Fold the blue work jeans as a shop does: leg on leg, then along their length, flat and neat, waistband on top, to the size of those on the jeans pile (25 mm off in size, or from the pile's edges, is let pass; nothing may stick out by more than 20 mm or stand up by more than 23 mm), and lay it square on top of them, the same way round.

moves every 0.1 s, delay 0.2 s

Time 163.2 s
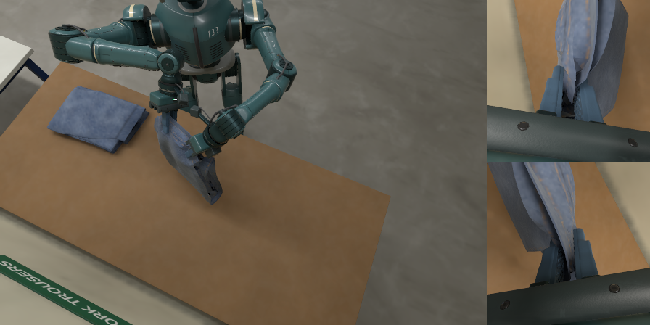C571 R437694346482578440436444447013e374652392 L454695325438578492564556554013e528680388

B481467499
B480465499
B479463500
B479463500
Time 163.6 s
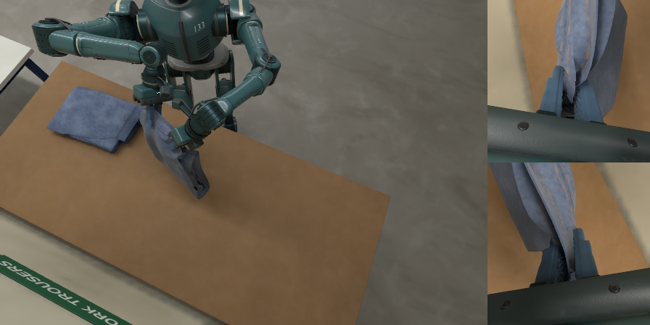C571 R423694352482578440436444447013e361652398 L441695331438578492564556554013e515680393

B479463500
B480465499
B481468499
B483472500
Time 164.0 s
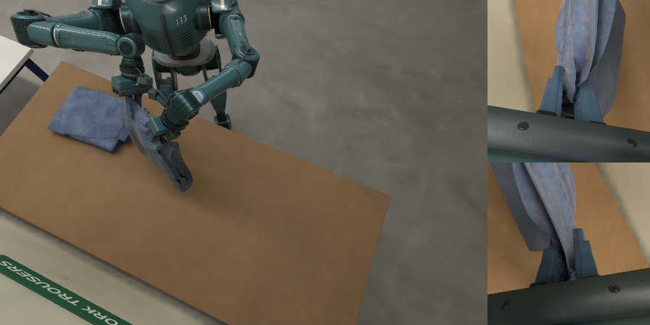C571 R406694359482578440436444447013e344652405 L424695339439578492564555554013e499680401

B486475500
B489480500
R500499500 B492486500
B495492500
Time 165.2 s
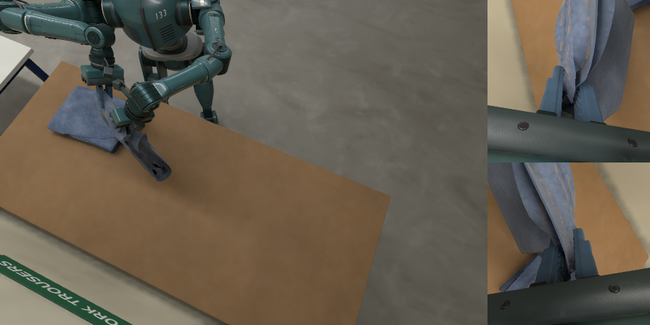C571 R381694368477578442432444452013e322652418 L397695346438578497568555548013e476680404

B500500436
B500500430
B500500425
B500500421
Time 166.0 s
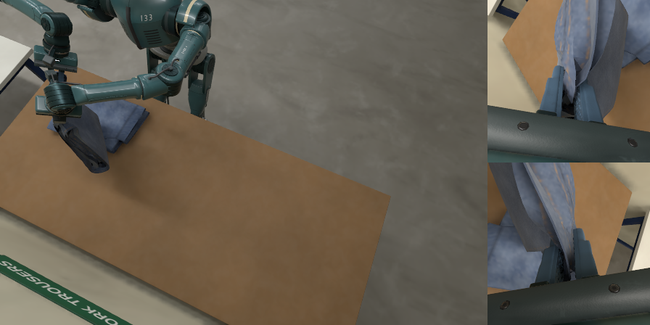C571 R335694387456578455419445483013e302652456 L341695361442579522581555517013e438680383

B500500417
B500500419
B500500422
B500500426
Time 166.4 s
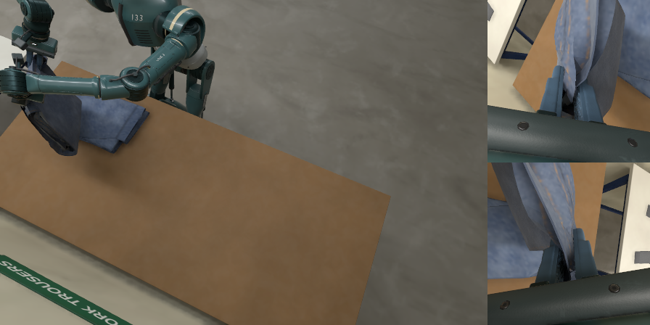C571 R313694407447578467417445503013e297652482 L312695380449579535583555497013e411680379

B500500432
B500500438
B500500445
B500500452
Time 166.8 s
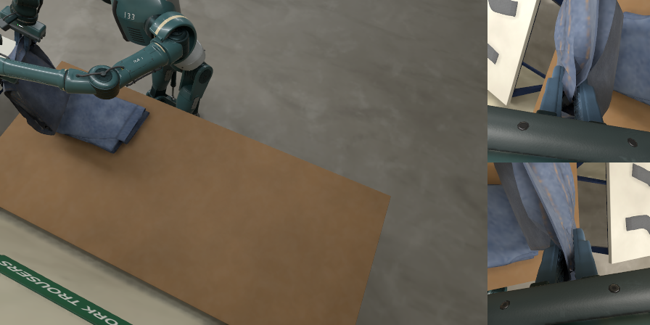C571 R298694429441578479419445521012e298652506 L292695403458579545581555480013e387680380

B500500461
B500500469
B500500478
B500500487
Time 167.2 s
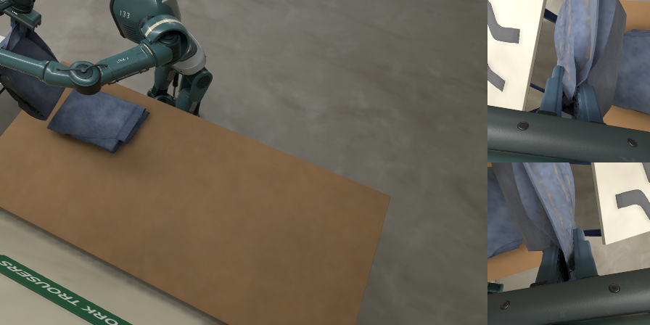C571 R291694444439578487423445531012e301652521 L281695419464579550577555469013e372680384

hold
hold
hold
hold
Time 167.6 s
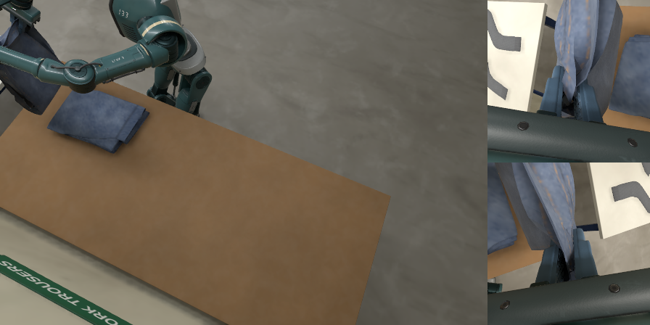C571 R289694448438578489424444534012e303652526 L279695423466578551576555467013e367680385

hold
hold
hold
hold
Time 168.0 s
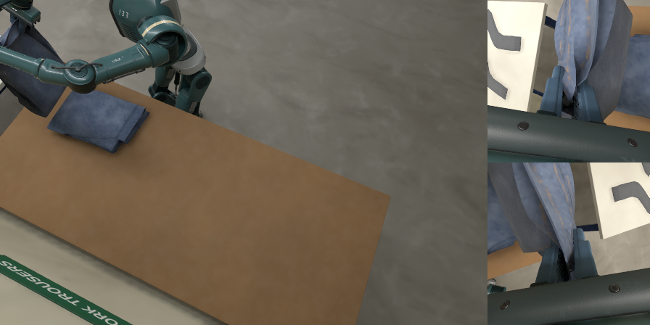C571 R289694447438578489424444534012e303652526 L279695423466578551576555467013e367680385

hold
hold
hold
hold
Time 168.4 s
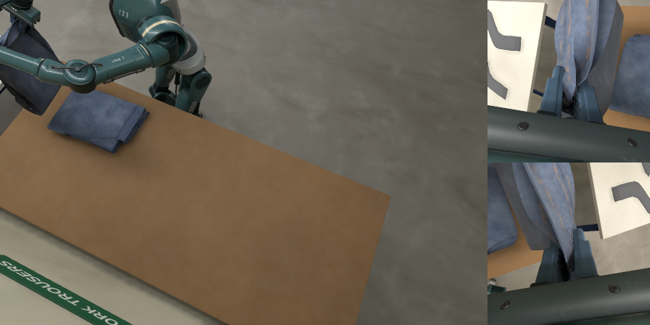C571 R289694447438578489424444534012e303652526 L279695423465578552576555467013e367680385

hold
hold
hold
hold
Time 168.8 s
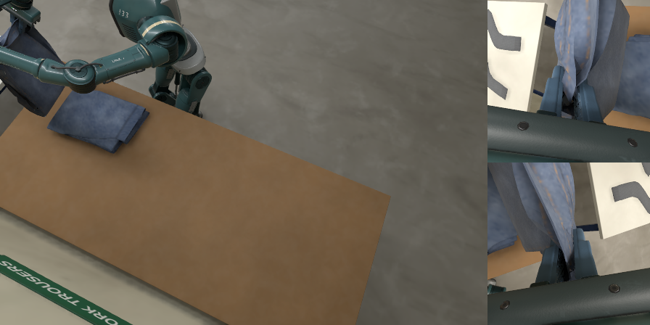C571 R289694447438578489424444534012e303652526 L279695423466578552576555467013e367680385

R501501497500499501500 L501501497500500501500
R502503493500498501500 L502504493501499501500
R503506489 L503507489
R503508488500499500500 L504508488500499500500
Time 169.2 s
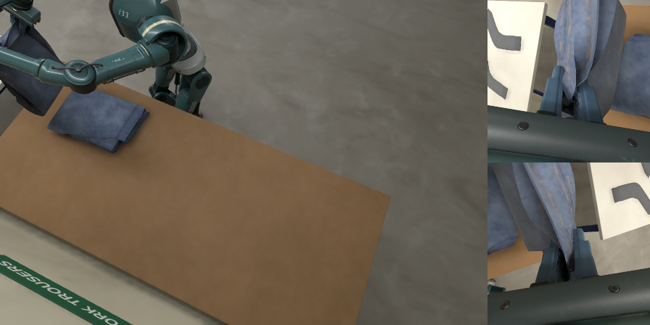C571 R290694447438578489424444533012e303652525 L279696422465578551576556467013e368680385

R504510489500499500500 L505509489
R505510491 L506510490
R505510493499499500500 L506511492500499500500
R505510495 L505511494
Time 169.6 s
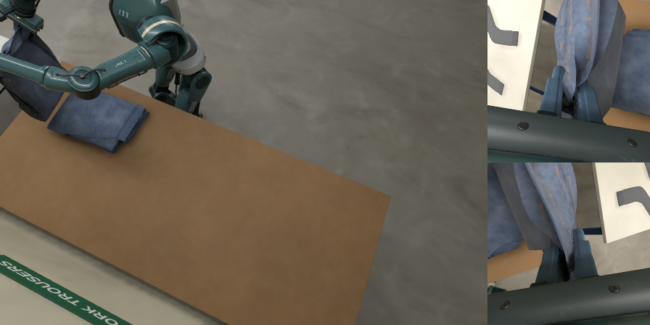C571 R291698442439578488423444531012e303653521 L281700417464578551577556469013e370683381

R504510497 L504509497500500501500
R503509498 L503509498
R503508499 L503508499
R504507499 L503507499
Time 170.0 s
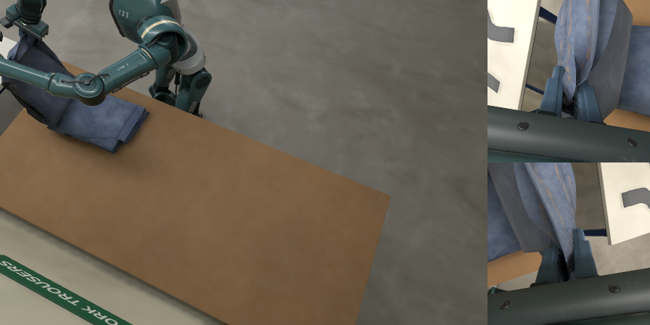C571 R292703440439578488423444531012e302655518 L283704415464578551577556470013e373686378

R506508498 L505507498
R508509497 L508508497
R511510495 L510510495
R513510494 L512510494
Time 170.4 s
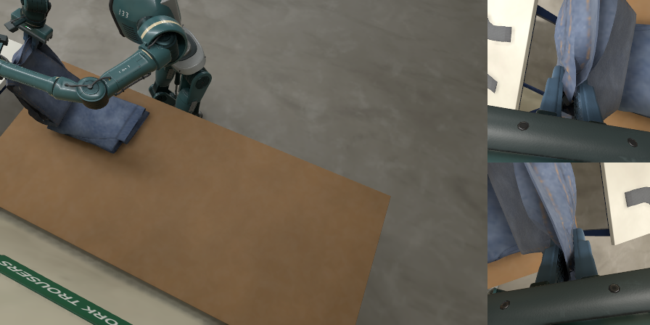C571 R294707439439578488423444531012e302656517 L284708414464578551577556470013e375688375

R515511494 L515512494499500499500
R516513493499500499500 L516513493
R518514492 L518514492499501499500
R520514491499500499500 L519514491
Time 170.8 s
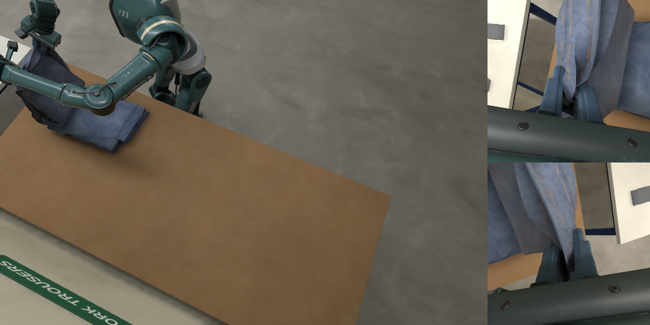C571 R299712437439578488423444531012e302656512 L290713412464578551578555470013e379691371

R521514490499500499500 L521515490500500499500
R522515490499500498500e506502482 L521515490499500499500
R522516490e507502481 L522516490
R522516491e507504480 L521515490499501499500
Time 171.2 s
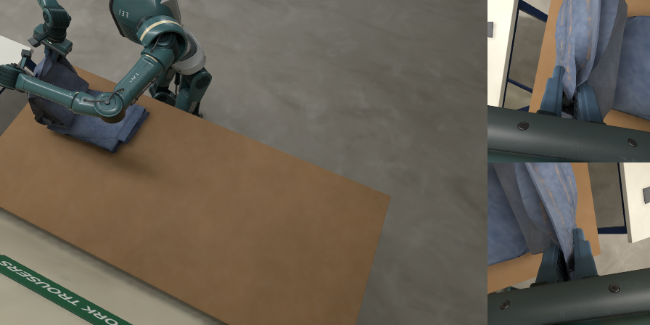C571 R308718433440579487422446531012e304658505 L298720408465579550578554469013e387695366

R521515491499500499500e506505481 L520515490
R519514491499500498500e505505484 L518514491499500498500
R514511493 L515511493
R510508496 L511507495
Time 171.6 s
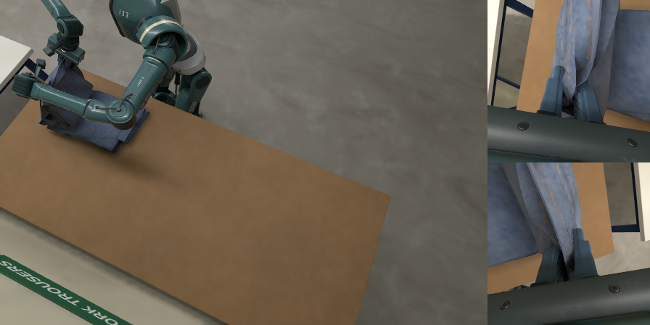C571 R317725429442580486421448531012e307660497 L307726404467580550579553469013e396699362

R506503498499500500500 L505503498
hold
L500499500
hold
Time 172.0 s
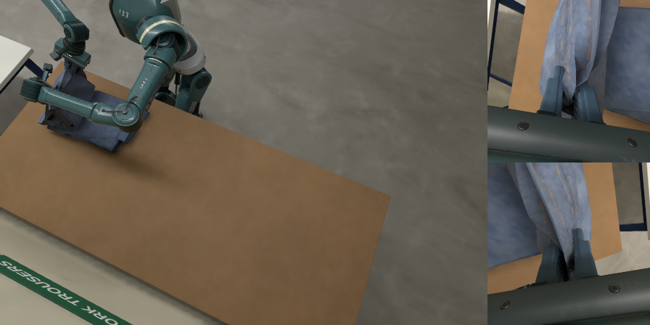C571 R320728428442581486420448532012e308661493 L310729403467581549580552469013e400700360

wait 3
R498500501 L499499500 B499501500
R497500501 L497499501 B499502500
R496499502 L496499502 B498504500
R495499503 L494499502 B497505500
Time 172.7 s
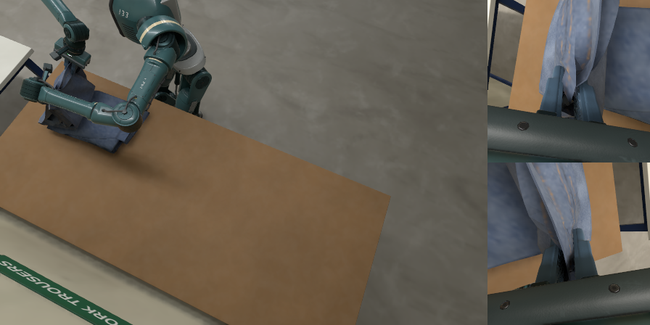C571 R320728428442581486420449532012e308661493 L310729403468581549580551469013e400700360

R493499503 L493499503 B495507500
R492499504 L492499504 B494508500
R491500505 L491499504 B494509500
R490500505 L489499504 B494510500
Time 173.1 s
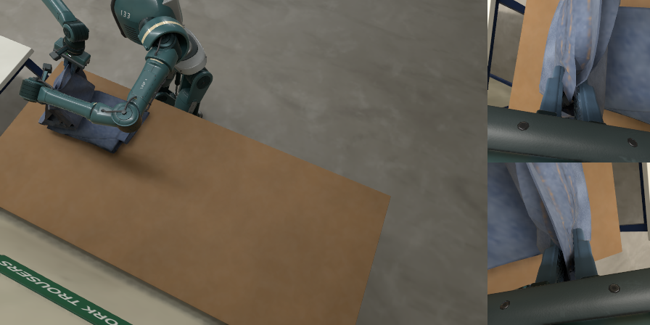C571 R320728428442581486420449532012e309661494 L310729403468581550580551469013e400700360

R488500506 L487499505 B493511500
R487499506 L487499506 B492512500
R487499507 L487499506 B491512500
R486499507 L486499506 B491513500
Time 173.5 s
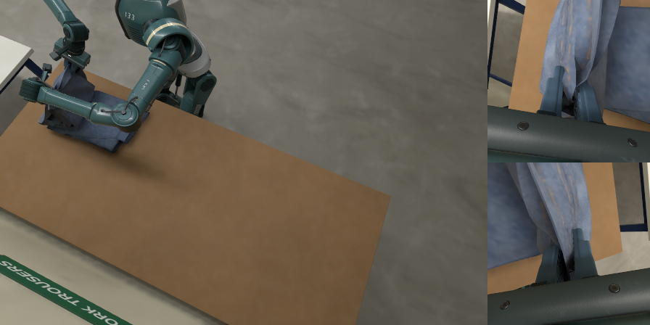C571 R320728428443581486420449532012e311662495 L310729403468581550580551469013e400700360

R485500507 L485499506 B491514500
R485499507 L485499507 B491514500
R485499507 L485499507 B491514500
R485499508 L485499507 B490514500
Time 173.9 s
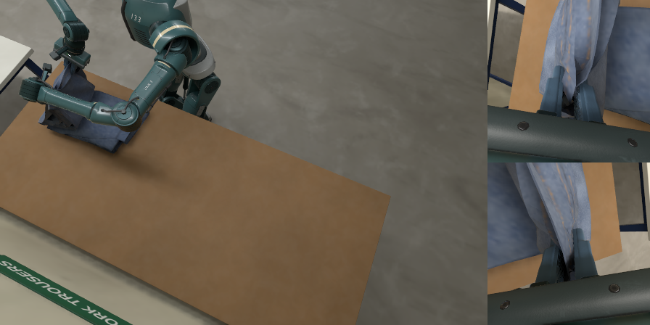C571 R320728428443581486420449532012e315662498 L310729403468581549580551469013e400699360

R485500508 L485499507 B490514500
R486500507 L486499506 B491514500
R486499507 L486499506 B492514500
R486500506 L486500506 B492513500
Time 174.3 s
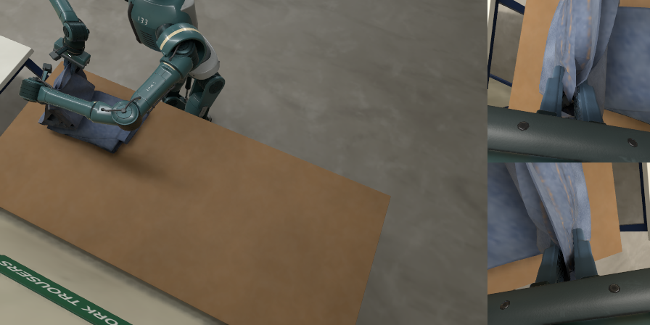C571 R320728428443581486420449532012e319663500 L310729403468581550580551468013e400699361

R487500506 L487499506 B492512500
R488499506 L488498506 B492511500
R489499506 L489498505 B493510500
R491499505 L490499504 B494509500
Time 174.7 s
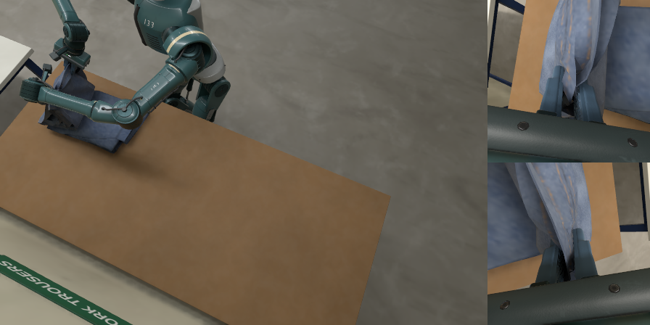C571 R320728427443581486420449532012e323664502 L310729403468581550580551469013e401699362

R492500504 L491499504 B495508500
R493500503 L493499503 B495507500
R494499503 L495499502 B496506500
R496499503 L496499501 B497504500
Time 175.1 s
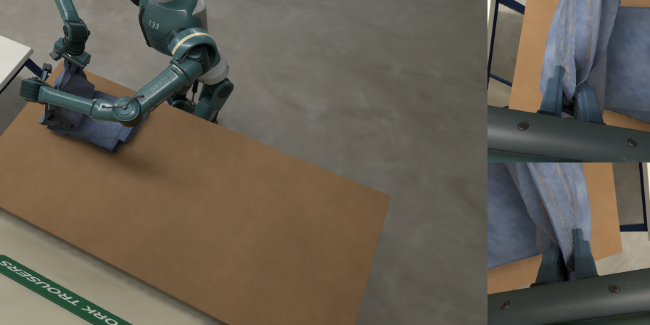C571 R320728427443581486420449532012e326665503 L310729403468581549580551469013e401698364

R497499502 L497499501 B498502500
hold
R500499500500500500500
hold
